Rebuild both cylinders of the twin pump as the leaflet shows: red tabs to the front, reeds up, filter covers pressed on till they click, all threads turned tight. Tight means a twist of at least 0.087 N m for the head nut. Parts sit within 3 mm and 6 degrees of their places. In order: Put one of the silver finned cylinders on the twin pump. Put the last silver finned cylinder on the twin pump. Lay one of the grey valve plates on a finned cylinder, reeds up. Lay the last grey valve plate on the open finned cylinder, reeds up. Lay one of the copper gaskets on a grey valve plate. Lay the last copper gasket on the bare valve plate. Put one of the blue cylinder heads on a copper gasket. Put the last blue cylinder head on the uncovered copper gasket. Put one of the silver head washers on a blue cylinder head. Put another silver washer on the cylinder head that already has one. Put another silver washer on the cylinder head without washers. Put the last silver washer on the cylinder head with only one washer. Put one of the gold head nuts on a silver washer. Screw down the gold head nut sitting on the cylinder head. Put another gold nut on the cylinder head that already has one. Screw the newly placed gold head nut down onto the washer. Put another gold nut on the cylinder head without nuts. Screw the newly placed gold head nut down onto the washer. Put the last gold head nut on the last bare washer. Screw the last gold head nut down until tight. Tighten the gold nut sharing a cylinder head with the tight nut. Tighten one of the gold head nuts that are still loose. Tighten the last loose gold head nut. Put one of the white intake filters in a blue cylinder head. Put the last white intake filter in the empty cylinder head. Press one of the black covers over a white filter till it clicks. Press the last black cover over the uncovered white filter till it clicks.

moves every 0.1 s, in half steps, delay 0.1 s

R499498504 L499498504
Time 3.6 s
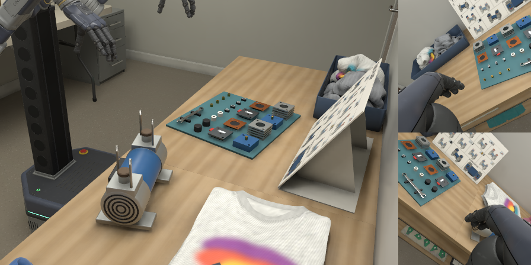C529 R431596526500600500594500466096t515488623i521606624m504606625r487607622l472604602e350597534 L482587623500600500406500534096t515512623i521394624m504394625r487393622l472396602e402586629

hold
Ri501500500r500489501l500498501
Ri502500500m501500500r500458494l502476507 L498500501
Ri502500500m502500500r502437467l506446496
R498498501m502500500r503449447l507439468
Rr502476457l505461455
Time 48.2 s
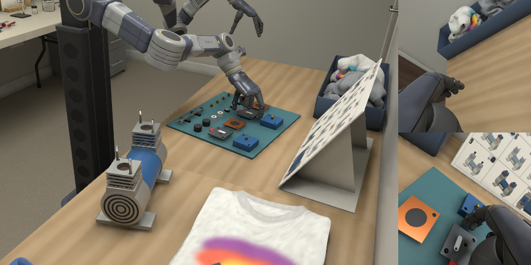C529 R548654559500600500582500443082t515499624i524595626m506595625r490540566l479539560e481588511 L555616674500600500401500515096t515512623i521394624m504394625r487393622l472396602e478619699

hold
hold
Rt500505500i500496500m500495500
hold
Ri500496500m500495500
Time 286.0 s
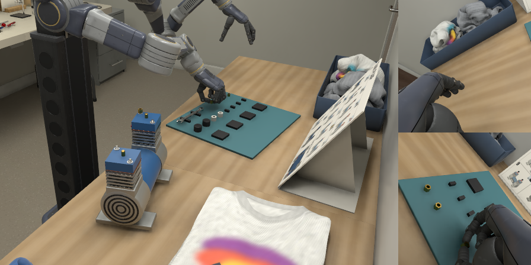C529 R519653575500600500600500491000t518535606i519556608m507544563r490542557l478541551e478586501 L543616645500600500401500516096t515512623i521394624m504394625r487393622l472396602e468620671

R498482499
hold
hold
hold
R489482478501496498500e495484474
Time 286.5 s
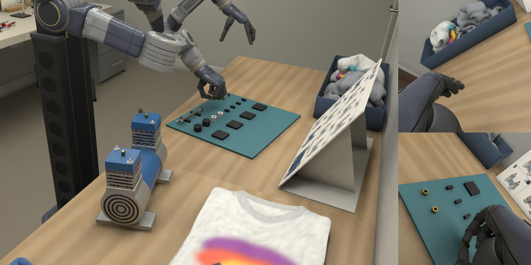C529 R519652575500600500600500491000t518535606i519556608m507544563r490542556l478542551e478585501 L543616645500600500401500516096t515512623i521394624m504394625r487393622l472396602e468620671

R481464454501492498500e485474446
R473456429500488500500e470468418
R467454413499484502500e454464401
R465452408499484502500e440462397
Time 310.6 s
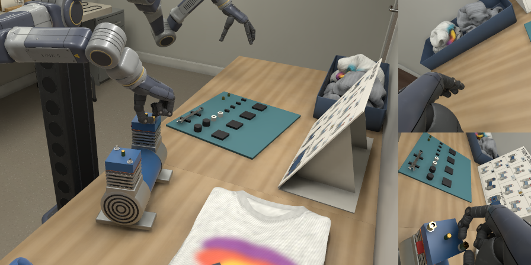C529 R479615461500600501581500558000t509537605i527555607m507544570r490541562l478540556e384572454 L543616645500600500401500516096t515512623i521394624m504394625r487393622l472396602e468620671

Rt506505499
Ri497496499
Ri497496498
Rt506504498
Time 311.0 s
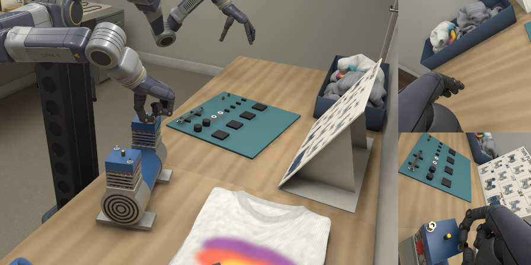C529 R479615461500600501581499558000t511537607i524555608m507544570r490541562l478540556e384572454 L543616645500600500401500516096t515512623i521394624m504394625r487393622l472396602e468620671

Rt506504497i497496497
Rt506505497i497496497
Rt506505497i497496497
hold
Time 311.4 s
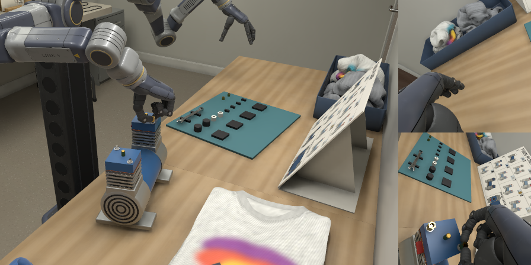C529 R479615461500600501581500558000t515536607i521556608m507544570r490541562l478540556e384572454 L543616645500600500401500516096t515512623i521394624m504394625r487393622l472396602e468620671

Rt505506497
Rt502499500i499501500
Rt502498499i499504500
Rt501497499i499506500
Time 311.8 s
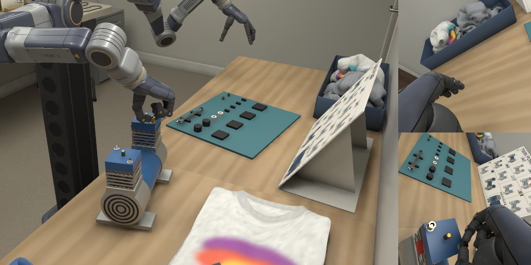C529 R479615461500600501581499559002t518534606i519558608m507544570r490541562l478540556e384572454 L543616645500600500401500516096t515512623i521394624m504394625r487393622l472396602e468620671

Rt498498499i501504500
Rt494500500i505501500
Rt490501501i508498500
Rt490502501i508496500
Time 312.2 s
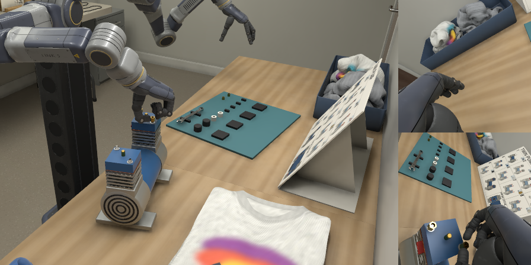C529 R479615461500600501581500558005t515533606i522561608m507544570r490541562l478540556e384572454 L543616645500600500401500516096t515512623i521394624m504394625r487393622l472396602e468620671

Rt495503500i504495500
Rt501506499i500494499
Rt505508498i496493498
Rt505507498i495493497
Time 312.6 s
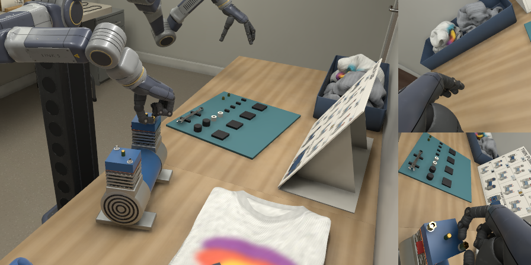C529 R479615461500600501581500558000t509537606i527555608m507544570r490541562l478540556e384572454 L543616645500600500401500516096t515512623i521394624m504394625r487393622l472396602e468620671

Rt505504499i497496498
hold
Rt506504498i497496497
Rt506504497i496496497
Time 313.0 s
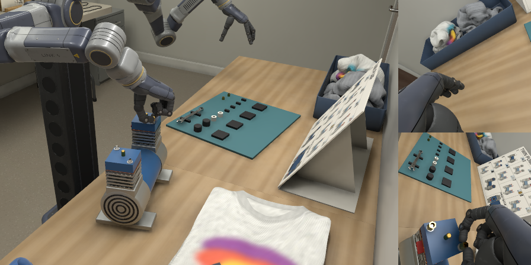C529 R479615461500600501581499558000t511538607i525554608m507544570r490541562l478540556e384572454 L543616645500600500401500516096t515512623i521394624m504394625r487393622l472396602e468620671

Rt506504497i496496497
Rt506505497i497496497
Rt506505497i498496497
hold
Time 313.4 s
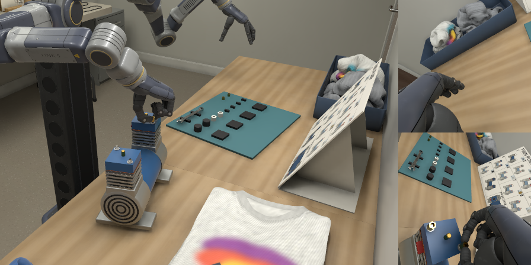C529 R479615461500600501581499558000t515536607i520556608m507544570r490541562l478540556e384572454 L543616645500600500401500516096t515512623i521394624m504394625r487393622l472396602e468620671

hold
Rt501499500i499503500
Rt501497499i499505500
Rt500497499i500505500
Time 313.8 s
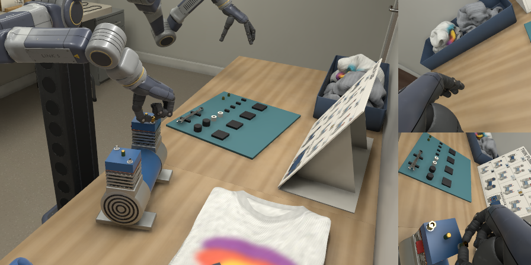C529 R479616461500600501581499558002t518535606i519558608m507544570r490541562l478540556e384572454 L543616645500600500401500516096t515512623i521394624m504394625r487393622l472396602e468620671

Rt496499499i503503500
Rt492500500i508499500
Rt490502501i509497500
Rt493503501i506496500
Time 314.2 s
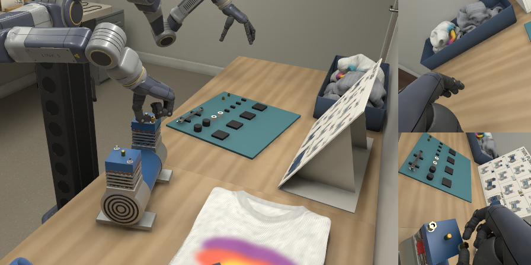C529 R479615461500600501581500558005t513533605i524561608m507544570r490541562l478540556e384572454 L543616645500600500401500516096t515512623i521394624m504394625r487393622l472396602e468620671

Rt498504500i501495499
Rt503507498i497493498
Rt505508498i495492498
Rt505505499
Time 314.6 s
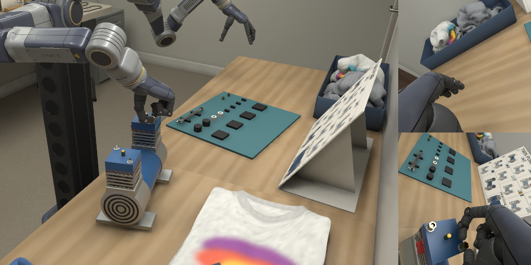C529 R479615461500600501581500558000t509538606i526554607m507544570r490541562l478540556e384572454 L543616645500600500401500516096t515512623i521394624m504394625r487393622l472396602e468620671

Ri497496498
Rt506504498
Rt506504497i496496497
Rt507504497i496497497
